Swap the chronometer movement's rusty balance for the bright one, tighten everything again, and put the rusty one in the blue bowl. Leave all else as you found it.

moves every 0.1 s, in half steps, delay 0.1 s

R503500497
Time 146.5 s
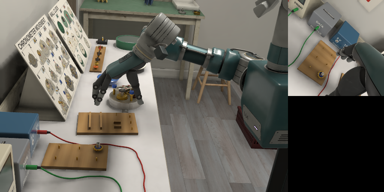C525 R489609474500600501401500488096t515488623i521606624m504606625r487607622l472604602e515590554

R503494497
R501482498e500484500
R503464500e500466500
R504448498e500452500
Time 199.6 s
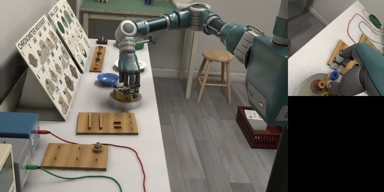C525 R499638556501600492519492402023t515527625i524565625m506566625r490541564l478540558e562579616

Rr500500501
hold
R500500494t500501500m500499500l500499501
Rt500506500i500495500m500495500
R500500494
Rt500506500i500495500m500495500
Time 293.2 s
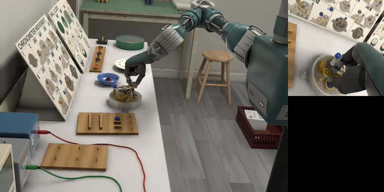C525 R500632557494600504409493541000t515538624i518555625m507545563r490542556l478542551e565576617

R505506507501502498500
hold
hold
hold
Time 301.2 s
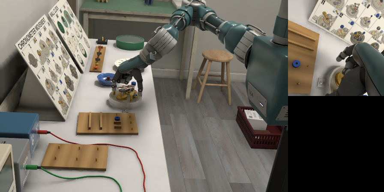C525 R493633543497600504402497521054t515499625i515592625m507544574r490540566l478539560e554573611

R487498463500492500500t500504499i500495493e473486479
R486500464500492500500t500504497i500496493e476484482
R488500465498492499500t500505494i500496492
R489502470498492499500t500504493i500497494
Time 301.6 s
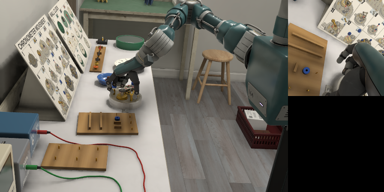C525 R490633536498600503401497516045t515504624i515584618m507544574r490540566l478539560e548570606

R492504472497490500500t500505491i501496493
R493506475497490500500t500505491i501497494
R494510476498492499500t500505492i501496496
R493516478498492499500t500505494i500497499
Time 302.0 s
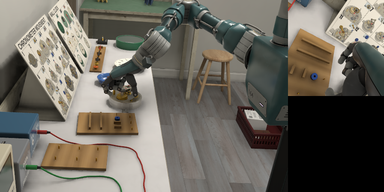C525 R488634531498600501400498509035t516512613i516579609m507544574r490540566l478539560e544569603

R494524482498492499500t500504496i500495500
R498532487498492499500t501505498
R501534496500492500500t501505499i501496500
R501534498500492500500t501505500
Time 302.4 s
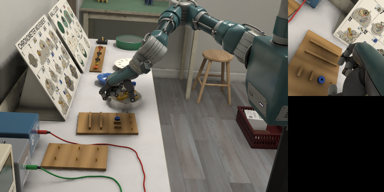C525 R486639527500600501400500504026t516517607i516573607m507544574r490540566l478539560e541571601

R503530500500494500500i500498500
R503520497t500500501
R503508497t500501499i500496499m500500499r500500499l501500499
Rt500501499i500500501m499500500r500500499l501500500
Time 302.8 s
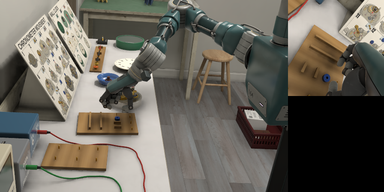C525 R486645527500600501400500500020t517522607i517571607m507544574r490540566l478539560e541574601

Rt500501500i500501501r500499500
R503498500i500502500r500500501
R503508500i500499499e500498500
R503526500t500503499i500496499m501500499r500501499l500500499e495506496
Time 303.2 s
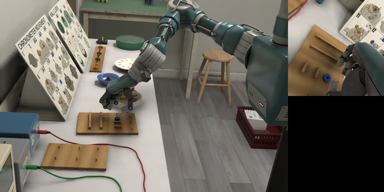C525 R486645527500600501400500500019t517523607i517571608m506544574r490540566l479539560e541574601

R503540497500498500500t501502500i500498500m501500500r500500499l499500500e494514498
R503542497t500502500i500499500l500500499e493518496
R503532497r500500501l500500501
R504524498
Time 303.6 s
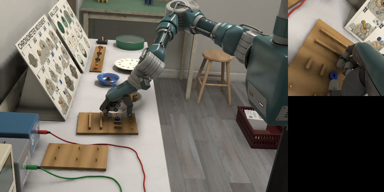C525 R486653527500600500400500499016t517525606i517568607m507544574r490540566l479539559e539576600

R503514500
hold
R501504498i500501501
Rt501502500i500498501
Rt501505500i500496501
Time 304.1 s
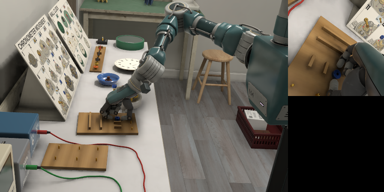C525 R486655527500600500400500499015t517526606i517568607m507544574r490540566l478539560e539577600

hold
Ri500496501
Ri500496500
Rt500502500i501495500
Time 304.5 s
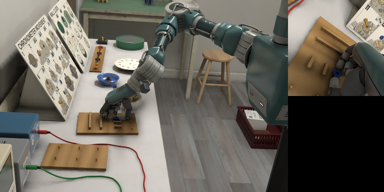C525 R486655527499600500400499499010t518530606i517565607m507544574r490540566l478539560e539577600

Rt500502500
Rt500503500i500496500
Ri500500501
Rt500499500i500499500r500500499l500500499
Rt501501499i501497499m500500498r500500497l501500498
Rt501502498i501496498m500500497l501500497
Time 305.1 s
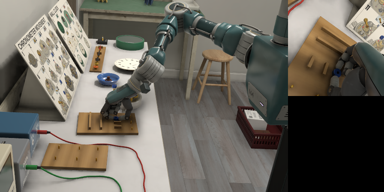C525 R486655527499600500400499499006t517532606i518563607m507544574r490540566l478539560e539577600

Rt500503499i500495499m500500497r500500497
Rt500503499m500500497r500500497l501500497
Rm500500497r500500497
Rt500503499i501496499m500500497r500500497l501501498
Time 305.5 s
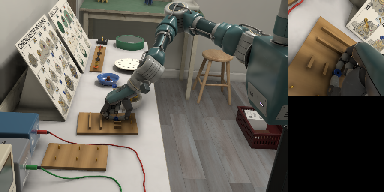C525 R486655527499600500400499499005t518532606i518562607m507544570r490540562l479539556e539577600

Rm500500497r500500497l500500498
Rt500503499i501495499m500500497l500500498
R506498500m500500497r500501497l500500498
R506490500m500500497l500501498
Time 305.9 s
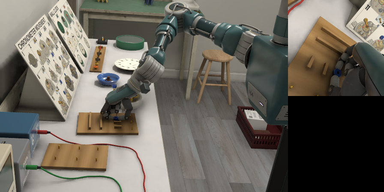C525 R486655527499600500400499499005t518533606i518562607m507544566r490540559l479539553e539577600

R504482498500498500500
R501478498500494500500t500502499i500497498m500501499r499502499l500501499
R501476498500484500500t500501500i500498499m500500501r499501501l500501501
R501474498498474499500m500500503r500500502l500500502
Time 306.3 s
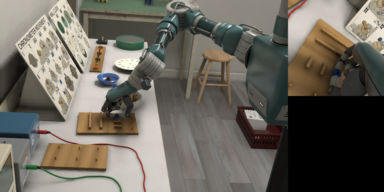C525 R487652527500600500400500496005t518532606i518561607m507544564r490542557l479541551e540576601

R501468498498468499500r500500503
R501468498501464498500t500502499m500500502r500500502l500500502
R501466498501462498500
R503468500500460497500e527486518
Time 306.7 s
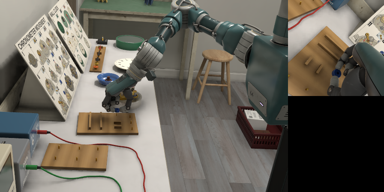C525 R486646527501600501404501473006t518532606i518561608m507544567r490542560l478541554e545574604

R504468501498460499500e525484514
R505470504498462499500
R505474507498462499500
R505478510500462500500
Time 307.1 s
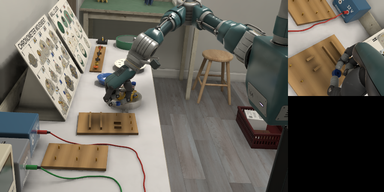C525 R487640528502600500414502448006t518532606i518561608m507544567r490542560l478541555e549571607

R507480514501460498500
R508484515501460498500
R510488516501462498500
R511492520501462498500
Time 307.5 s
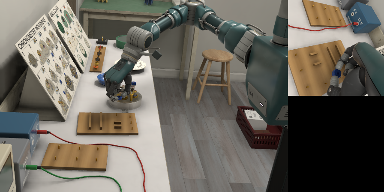C525 R488636531502600501432502427006t518532606i518561608m507544567r490542560l478541555e553572610

R513492525501460498500
R513496527501460498500
R516498527501460498500
R515500529498460499500
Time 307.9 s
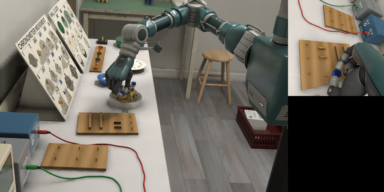C525 R490635536503600503454504411006t518532606i518561608m507544567r490542560l478541555e556575612

R513498527498460499500e503506503
R515500529501462498500e500502500
R515498529501462498500
R515500529501462498500
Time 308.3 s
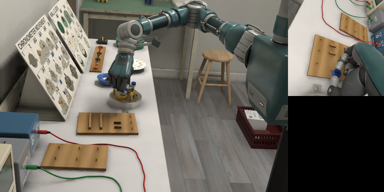C525 R493635542503600503480504402006t518532606i518561608m507544567r490542560l478541555e557576613

R513498527501460498500
R513500527501460498500
R513498525501462498500
R513500522501462498500
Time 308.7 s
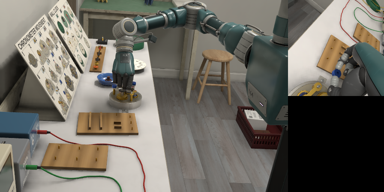C525 R495635549503600504507504400006t518532606i518561608m507544567r490542560l478541555e556577613

R513502522501462498500e487492491
R513504525501464498500e488494492
R510506522503470500500
R508512512503478500500
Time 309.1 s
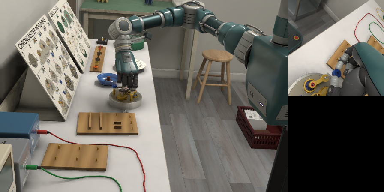C525 R497636554502600505533504406006t518532606i518561608m507544567r490542560l478541555e554576611

R504512501501486498500
hold
hold
R503498500
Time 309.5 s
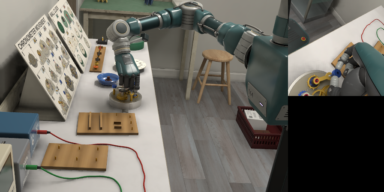C525 R498638554502600506541504409006t518532606i518561608m507544567r490542560l478541555e553577610

hold
R503500500
R503508500
R503514500
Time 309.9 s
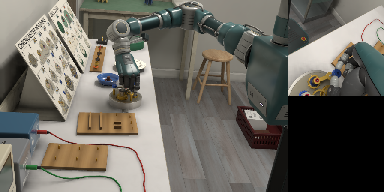C525 R498638555502600506540505409006t518532606i518561608m507544567r490542560l478541555e553577611

R504514501
R503510500
R503506500
hold
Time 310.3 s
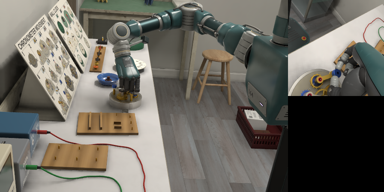C525 R498641555502600506540505409006t518532606i518561608m507544567r490542560l478541555e553578611

hold
hold
R503500497
R502500494
R502502494
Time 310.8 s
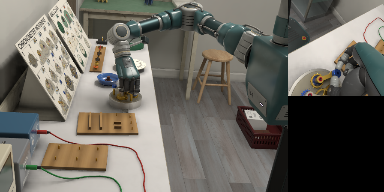C525 R498641555502600506540505409006t518532606i518561608m507544567r490542560l478541555e553578611

R502502494
R501504496
R504504495i501497499
Rt500504499r500500499l501500499
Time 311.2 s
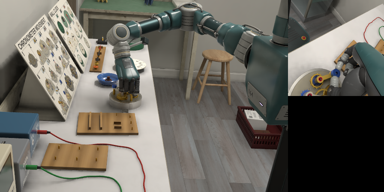C525 R498642555502600506540505409006t518532607i518560607m507544567r490542560l478541555e552578611

Rm500500499
Rt499504498i500497499m500500498r500501498l500500498
Rt500505498m500500497r500501498l500501498
Rm500501498r500501498
R503500497m500501498r500501498l500501499
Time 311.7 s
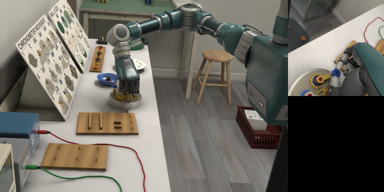C525 R498642555502600506540505409006t517531607i518560607m507544565r490542558l478541552e552578611

R503496497l500500499
R503492497
R503488497
hold
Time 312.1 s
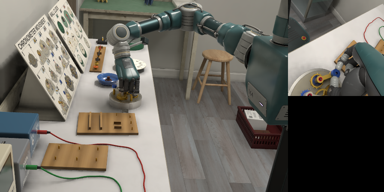C525 R498642555502600506540505409006t517531607i518560608m507545563r490543556l478542551e552578611

R504492495
Rt500506497i501496498
hold
Rt500505498m500500501r500499501l501500501
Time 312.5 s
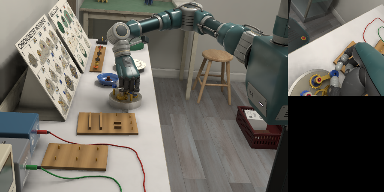C525 R498640555502600506540505409006t517532607i518559607m507545563r490543556l478542551e553578611

Rt500504498i500498499
Rt500501500i500499500r499500500l500500501
Rt500499500i500501500m500500499r500501499l499500499
Rt500498500i500502500
Rt500498500i500503500
Rt500497500
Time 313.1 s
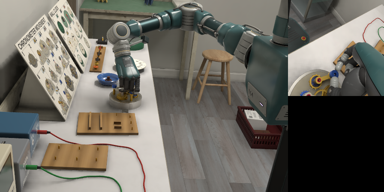C525 R498640555502600506540505409007t517530607i518560607m507545563r490543556l477542551e553578611

Rt500494501i499506500m500500502r500499501l501500501
Rt500496499m500499506r500500503l501498503
Rt500499499m500498507r500499504l501498506
Rm500499507l500500504
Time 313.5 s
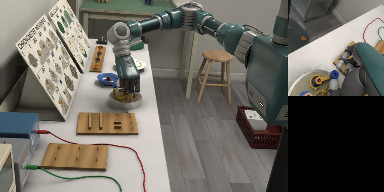C525 R498640555502600506540505409015t517525608i518566607m507545565r490543557l478541552e553578611

Rm500500505r500497504l500500502
R503502500496500502500r500498504l500500502
R503506500493500502500m500500502r500499505
R503508500492500503500r500500502
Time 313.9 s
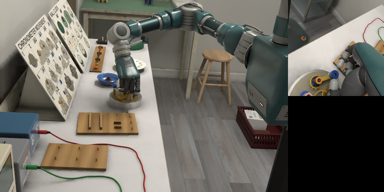C525 R498641555502600505540504409015t517526607i517567607m507544573r490540563l478540557e553578611

R503506500493500502500r500500502l501500501
R503502500496500502500l501499502
Rl501500501
Rl500500501
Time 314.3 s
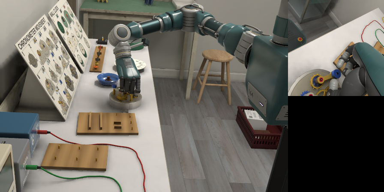C525 R498642555500600500540500408015t517526607i517567607m507543574r490540566l479539559e554579612

Rt500503500i500497500
Rt500505500i500495500
hold
Rt500503500i500495500
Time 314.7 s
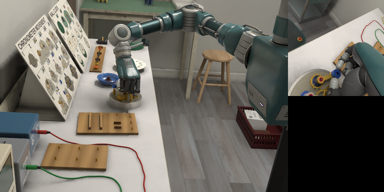C525 R498642555500600500540500408009t517529607i518564608m507543574r490540566l478539560e554579612

Rt500497499i501495500
Ri501495500
R503500497t500499500i500499500
Rt500503499i500498498m500500499r500500499l500500499
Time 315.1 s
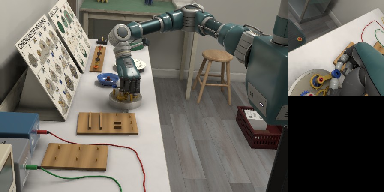C525 R498642555500600500540500408009t517528606i518559608m507543574r490540566l478539560e554579612

Rt501506499i501497498m500500497r500500497l501500497
hold
Rt501504499i501496498m500500497r500500497l501501497
Ri500495498m500500497r500500497
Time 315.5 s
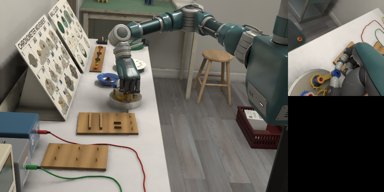C525 R498642555500600500540500408006t518531606i519559607m507543571r490540563l479540557e554580612

Rm500500497r500500497l500500498
Rt500503498m500500497r500500497l500500498
hold
Rt499503498m500500497r500501497l500501498
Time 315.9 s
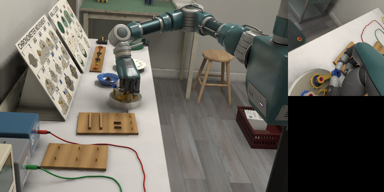C525 R498642555500600500540500408005t518532606i518559608m507544567r491540560l479540554e554579612

R504498498500510500500
R504498498500532500500m500500497l500501498
R504498498502558501500m500501498r499501499
R503500500502580501500
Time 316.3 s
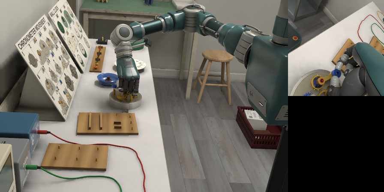C525 R498642555501600500527500404004t517532606i518559608m507544564r491541557l479541552e557580613

R503500500500594503500
R503500500500600503500m500501499r500501499
R501498498500598503500
R501498498499594502500
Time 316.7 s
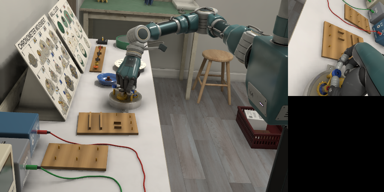C525 R498642556500600501464501407005t517532606i518560608m507545563r490542556l478542551e571583619

R503500500499590502500
R501500498502586501500
R501500498502584501500
R501498498500574503500
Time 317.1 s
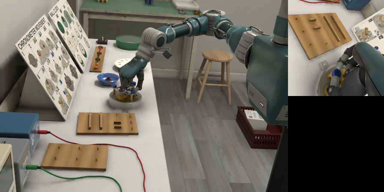C525 R498642556501600501417501445005t517532606i518560608m507545562r490542556l478542551e579585622

R500498497500564503500t501502499i501496498r500501499
R500498497500540503500t500501499i500498499
R500498497502518501500t500499500i500501500r500499500
Rr500499500
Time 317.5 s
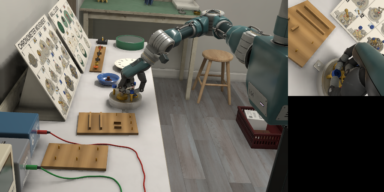C525 R498642556500600500402500479006t517532607i518560608m507545562r490543556l478542551e578585621

Rt500498500i500502500
Rt500498500i500502500
Rt500496500i499505500m500500501r500500501
Rt500493501i499506500m500499505r500500503l501498503
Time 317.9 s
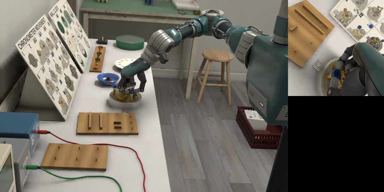C525 R498642556500600500402500480010t517529607i518562608m507545562r490542556l478542551e578585621

Rt500495500m500499506r500499503l500498505
Rt501499500m500500506r500499506l500499504
Rt500502499m499500506
Rm499499505l500500502
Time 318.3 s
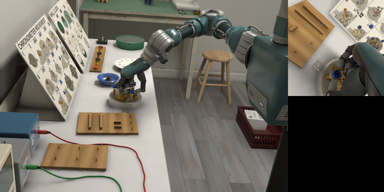C525 R498642556500600500402500479017t517524607i517568608m507544569r490541562l478540556e577585621

Rr500500502
Rm500500502r500500502l500500502
Rr500500502
Rr500500502l501500501
Rl501500501
hold
R504500495l500499501
